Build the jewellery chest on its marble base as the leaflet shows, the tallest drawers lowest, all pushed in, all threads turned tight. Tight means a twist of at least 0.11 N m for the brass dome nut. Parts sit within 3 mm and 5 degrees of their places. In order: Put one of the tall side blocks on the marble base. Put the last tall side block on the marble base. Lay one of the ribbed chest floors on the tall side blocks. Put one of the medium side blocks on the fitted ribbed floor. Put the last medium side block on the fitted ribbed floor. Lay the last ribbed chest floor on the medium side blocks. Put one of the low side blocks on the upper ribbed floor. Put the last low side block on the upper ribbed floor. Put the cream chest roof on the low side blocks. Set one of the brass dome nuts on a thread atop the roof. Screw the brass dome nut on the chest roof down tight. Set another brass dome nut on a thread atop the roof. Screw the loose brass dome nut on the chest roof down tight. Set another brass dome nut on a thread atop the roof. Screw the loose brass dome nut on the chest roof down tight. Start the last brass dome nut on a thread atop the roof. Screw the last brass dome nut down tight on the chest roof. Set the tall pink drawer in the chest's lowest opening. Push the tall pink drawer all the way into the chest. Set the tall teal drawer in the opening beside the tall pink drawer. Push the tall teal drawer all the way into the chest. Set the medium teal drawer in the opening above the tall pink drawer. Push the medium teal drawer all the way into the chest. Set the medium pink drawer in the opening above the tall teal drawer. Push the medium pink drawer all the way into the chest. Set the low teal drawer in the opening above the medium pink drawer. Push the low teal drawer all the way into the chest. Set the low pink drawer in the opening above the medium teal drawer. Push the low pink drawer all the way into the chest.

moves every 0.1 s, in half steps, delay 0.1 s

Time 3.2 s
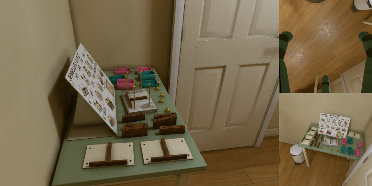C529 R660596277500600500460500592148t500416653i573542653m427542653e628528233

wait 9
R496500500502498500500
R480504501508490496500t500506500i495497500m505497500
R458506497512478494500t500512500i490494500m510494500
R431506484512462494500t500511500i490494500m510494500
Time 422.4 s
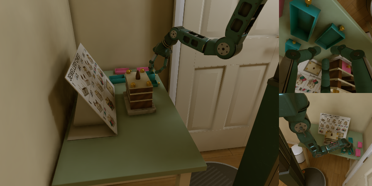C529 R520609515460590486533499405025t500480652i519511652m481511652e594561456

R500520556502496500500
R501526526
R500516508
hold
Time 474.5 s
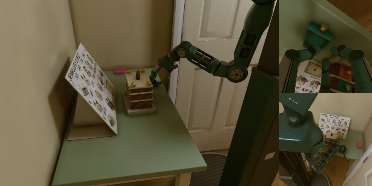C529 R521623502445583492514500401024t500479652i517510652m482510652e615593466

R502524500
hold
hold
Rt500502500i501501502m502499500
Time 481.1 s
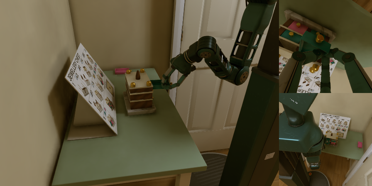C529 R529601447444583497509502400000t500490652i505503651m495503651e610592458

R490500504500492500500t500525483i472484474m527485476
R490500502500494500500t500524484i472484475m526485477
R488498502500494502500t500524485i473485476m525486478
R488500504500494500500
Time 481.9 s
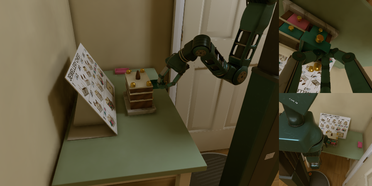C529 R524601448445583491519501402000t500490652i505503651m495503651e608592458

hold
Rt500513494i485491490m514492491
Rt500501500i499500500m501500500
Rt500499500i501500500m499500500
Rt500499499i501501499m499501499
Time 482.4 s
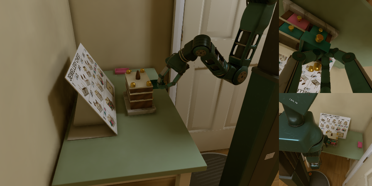C529 R525601448445583491519502402001t500488653i506504652m493504652e608592458

Rt500499499i501501499m499501499
Rt500498499i502501499m498501499
Rt500494499i507504500m494503500
Rt500494500i507504501m493504502
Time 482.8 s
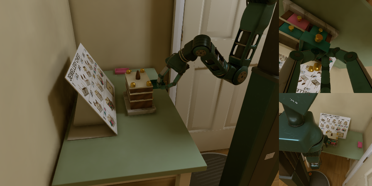C529 R525601448445583491519502402006t500485652i508505651m491505650e608592458

Rt500497501
Rt500501501
R508488502t500505500i496498500m503498500
R522470507t500506500
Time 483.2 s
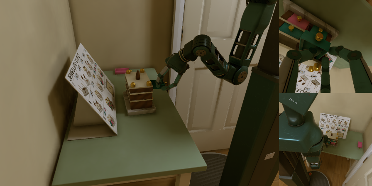C529 R525601448445583491518502402018t500482653i515508652m485508652e608592458

R539468521t500505500m504497500
R555482544t500505500i496498500m504498500
R558504554t500505500i496498500m504498500
R548530550t500505500i496498500m504497500
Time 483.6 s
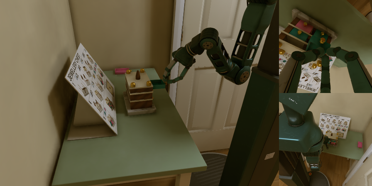C529 R534596454445583491519501402006t500489653i510506652m490506653e612593460

R525540531t500505500i496497500m504497500
R494532510t500505500i496498500m505497500
R470518497t500505498i494497497m505497497
R458506493t500506497i493496496m507496496
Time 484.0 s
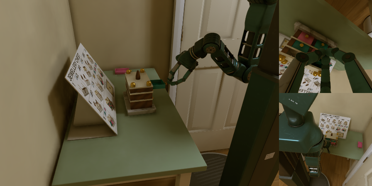C529 R537603460445583491519501402000t500492654i507504654m493504654e624593465

R458502491t500506497
R458500491
R460498493
R462498493
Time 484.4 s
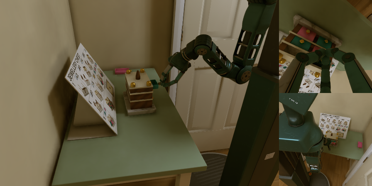C529 R528603458445583491518502402000t500493653i507504653m493504653e616593462

R468498493
R478500495
R486500498
R490498500
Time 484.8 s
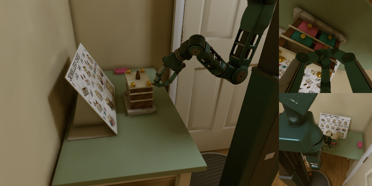C529 R522603457445583491519502402000t500493653i507504653m493504653e610593461

R492498500
hold
Rt500505497m505497497
Ri494497497
hold
R510496502t500503498i496498497m503498498
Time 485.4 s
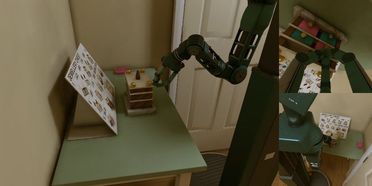C529 R521603457445583491519502402000t500492653i507504653m494504653e608592460

R530490505t500496499i502501499m497502499
R527482521500502500500t500489499i509505499m490506499
R501470544t500487500i511507500m489507500
R478474569
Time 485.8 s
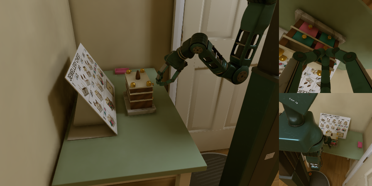C529 R525601459445583491518502402005t500488652i509505652m491505652e611593461

R469494589500502500500t500496500
R477510599i502501500
R489518602500504500500
R495520602t500501500i499500500m501500500
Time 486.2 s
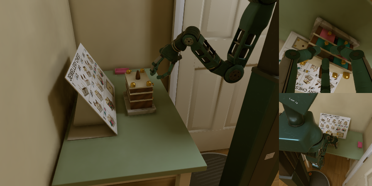C529 R520598473445583491517501402025t500479652i518510653m482511653e607592464

R489522600500504500500
R473520595500506500500
R453518590
R441516584502504500500
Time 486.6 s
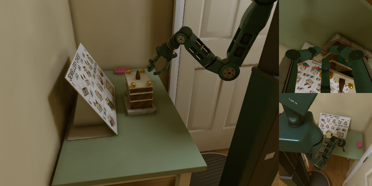C529 R517603497445583492514500401024t500480652i518510653m482510653e604591469

R433514580
R431512578500504502500
R431512578
R431512576
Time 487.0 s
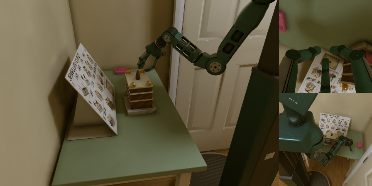C529 R503607515445583493513500401024t500480652i518510653m482510653e592587477

R431510578502502500500
R433512580500504500500
R437514582
R445520578
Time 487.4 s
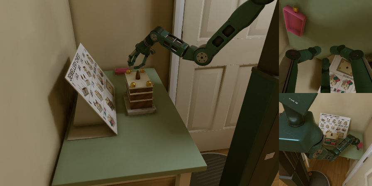C529 R489609532445583493511500401024t500480652i517510653m482510653e579578488

R454528572502502500500
R466532555
R481532529
R492526512
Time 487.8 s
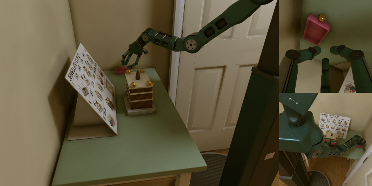C529 R479615548445583494510499401024t500480652i517510653m482510653e569566498

hold
R498502498
hold
hold
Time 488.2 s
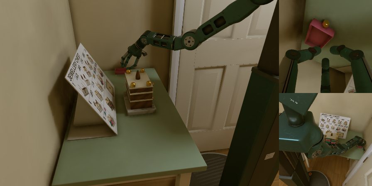C529 R478618549445583494510500400024t500480652i517510653m482510653e567564499

R500500500
R500504500
R500522500
R500540500
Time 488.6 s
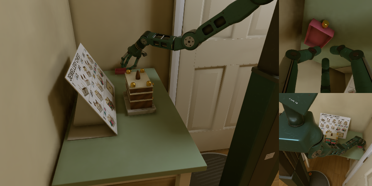C529 R478619549445583495510500400024t500480652i517510653m482510653e567564499

R502546500
R500540500
R500524500
hold
